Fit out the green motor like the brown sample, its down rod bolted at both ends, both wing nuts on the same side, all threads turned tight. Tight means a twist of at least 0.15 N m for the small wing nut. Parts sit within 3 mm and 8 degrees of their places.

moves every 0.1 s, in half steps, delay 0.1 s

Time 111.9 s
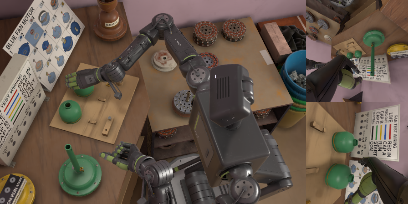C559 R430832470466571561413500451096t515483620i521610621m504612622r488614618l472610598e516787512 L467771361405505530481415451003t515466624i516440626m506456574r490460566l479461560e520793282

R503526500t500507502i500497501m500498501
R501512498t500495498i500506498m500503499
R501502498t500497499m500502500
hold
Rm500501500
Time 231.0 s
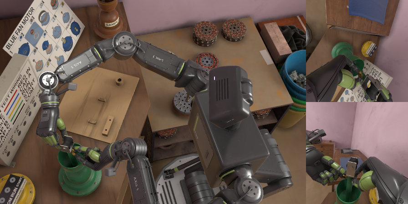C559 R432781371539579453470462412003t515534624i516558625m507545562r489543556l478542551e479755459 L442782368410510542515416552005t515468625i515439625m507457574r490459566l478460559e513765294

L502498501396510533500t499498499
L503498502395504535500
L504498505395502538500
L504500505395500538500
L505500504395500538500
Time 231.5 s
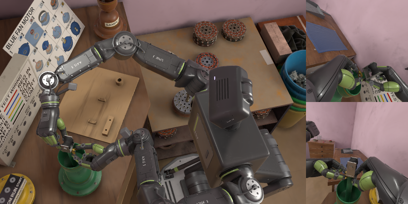C559 R432781371540579453470462412003t516533624i516557625m507545562r489543556l478542551e479755459 L442783368407517532534508594004t516467624i515439625m507457574r490459566l478460559e511749311

L504500501403500534500t498498500
L508502499441500520500i500502500
L514500495489500504500
L516500489542498485500t498499500
L514498488586498471500i500503499
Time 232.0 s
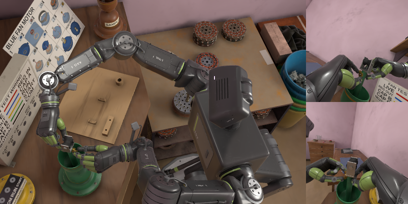C559 R432782371540579453470462412003t516533624i516557625m507545562r489543556l478542551e479755459 L444783368405516526531542586002t514465624i515440626m507457574r490459566l478460559e511745318

L510498490605500462500t500501500i500501499
L503498492608500462500t501501500i500499500
L501498496608498462500
L501498496607496464500
L502498497604492467500
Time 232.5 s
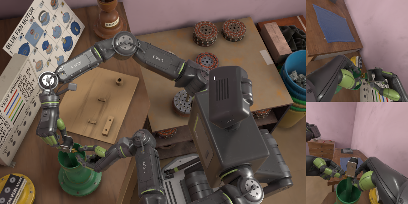C559 R432781371539579453470463412003t516533624i516557625m507545562r489543556l478542551e479755459 L445783367410514541525439576003t515466624i516440625m507457574r490459566l478460559e513759297

L504498498606486468500
L504498501604480467500
L504498501603480466500
L504500501604486464500
L503500500604492464500
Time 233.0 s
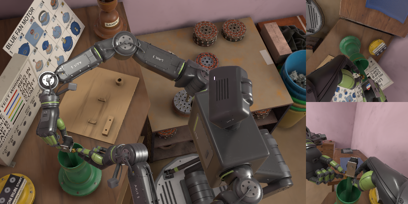C559 R432781371539579453470463412003t516533624i516557625m507545562r489543556l478542551e479755459 L446783367407505536490401488003t515466624i516440625m507457574r490459566l478460559e516778286

L503498500605496465500
L503498500605498465500
L503498500607496466500
L503498500599494470500e537598491
L503500500561496484500
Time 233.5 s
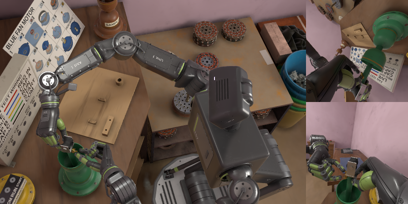C559 R432781371539579453470463412003t516533624i516557625m507545562r489543556l478542551e479755459 L446782367406501535467464413003t515466624i516440625m507457574r490459566l478460559e525804279

L504500501521500496500
hold
hold
hold
L502498501
L498498503
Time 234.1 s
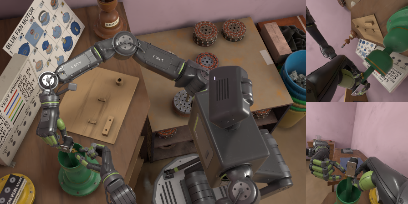C559 R432781371539579453470463412003t516533624i516557625m507545562r489543556l478542551e479755459 L446782367406500535466473410003t515466624i516440625m507457574r490459566l478460559e526807279

L489500507
L487500507474500508500
L491498505430502522500
L496496502403504531500
L499496502393504534500
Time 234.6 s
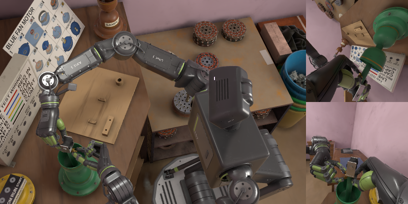C559 R432781371539579453470463412003t515533624i516557625m507545562r489543556l478542551e479755459 L443783368407502536472433432003t516466624i516439626m507457574r490459566l478460559e520794282

L502496501392504535500
L502496501393504536500t499501500
L500496500395508538500
L501496498395516535500
L501496498393520534500t498500500
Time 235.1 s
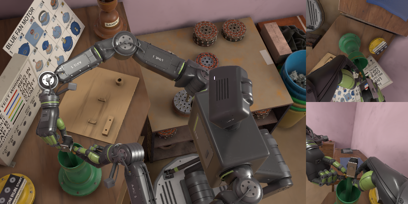C559 R432781371539579453470462412003t515533624i516557625m507545562r489543556l478542551e479755459 L443782368408506539504403524004t516467624i516439626m507457574r490459566l478460559e513770291

L501496498393520534500i500501500
L502498501391516532500
L502498501393508534500
L504498505393502536500
L504500505393500536500
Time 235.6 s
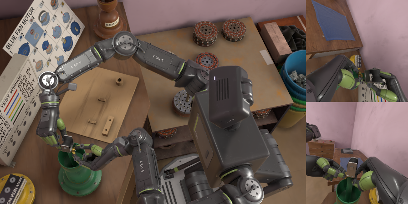C559 R432781371540579453470462412003t515533624i516557625m507545562r489543556l478542551e479755459 L442782368408516536532475591004t516467624i515439626m507457574r490459566l478460559e511753306

L504502505392500535500i500502499
L504504505393500536500
L506504502418500528500e496480560
L511502499463500512500t497500500
L515502494515500494500
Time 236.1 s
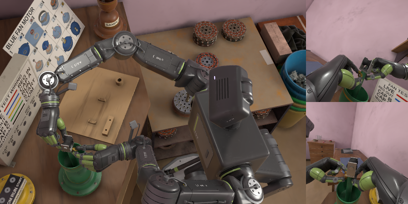C559 R432781371540579453470462412003t515533624i516557625m507545562r489543556l478542551e478755459 L443783369404514523527554579004t515467624i515439625m507457574r490459566l478460559e511745322

L516500489567500476500e505514448
L513498490599500468500t500499500
L508498493607500464500t502500500i500499500
L502498494608498462500
L501498496607498464500
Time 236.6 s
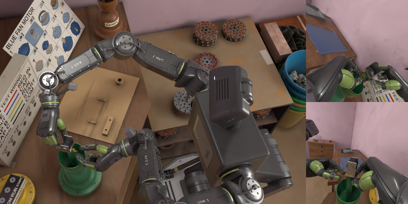C559 R432781371539579453470463412003t516533624i516557625m507545562r489543556l478542551e479755459 L445783368409517537531469590003t514467624i516440625m507457574r490459566l478460559e512753303

L502498497607494466500
L502498497606488468500
L503498500604484470500
L504500501603480468500
L504500501604482464500
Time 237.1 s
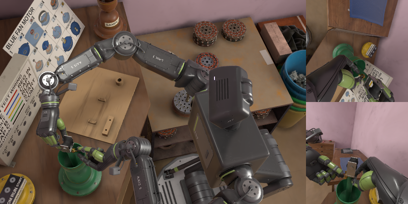C559 R432781371539579453470463412003t516533624i516557625m507545562r489543556l478542551e479755459 L445783368407506537501402519003t515467624i516440625m507457574r490459566l478460559e514771289

L503500500605488462500
L502500497605494465500
L502500497607498466500
L503500500606498468500
L503500500606496468500
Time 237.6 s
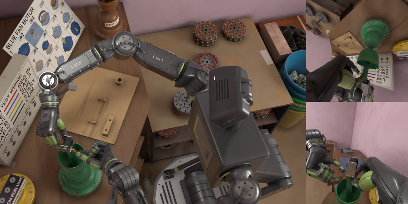C559 R432781371539579453470463412003t516533624i516557625m507545562r489543556l478542551e479755459 L445783367407503536470438427003t515467624i516440625m507457574r490459566l478460559e522796280

L499498502582496475500
L489498504539498489500
L487498510484502508500
L491498508432504523500
L496498505400504531500
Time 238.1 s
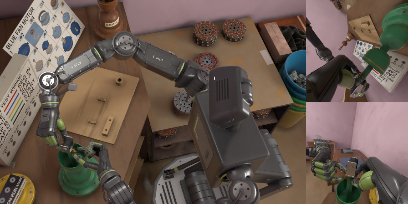C559 R432781371539579453470463412003t516533624i516557625m507545562r489543556l478542551e479755459 L443783368407501536469450419004t515467624i516440625m507457574r490459566l478460559e522801281

L500496503392504535500
L502496501392504535500i500500501
Rt502512496i501490496 L501496498393504536500t499499500
L501496498393508536500e478406541
L500496500393516536500
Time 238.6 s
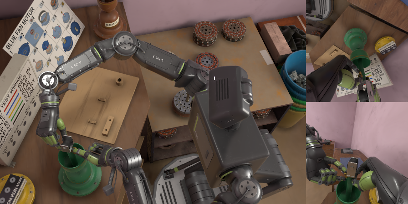C559 R432781371540579453470463412003t515533624i516557625m507545562r489543556l478542551e479755459 L442782368407505536496400505004t516467625i515438626m507457574r490459566l478460559e514774289

L501496498393520534500t498499500
L501498498394520532500i500502499
L502498501394516532500
L503498502393508534500i500502499
L503498502393502536500t498499499
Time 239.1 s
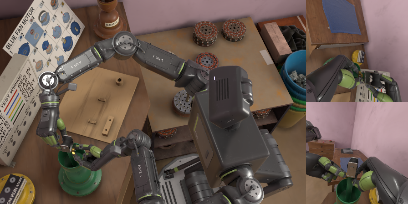C559 R432781371540579453470463412003t515533624i516557625m507545562r489543556l478542551e479755459 L442782368410516540530455585004t516467625i515440625m507457574r490459566l478460559e512755302

L504500505396500536500
L504502505395500535500
L504502505393500536500
L506502502418500528500t497499500e496484558
L511502499463500512500
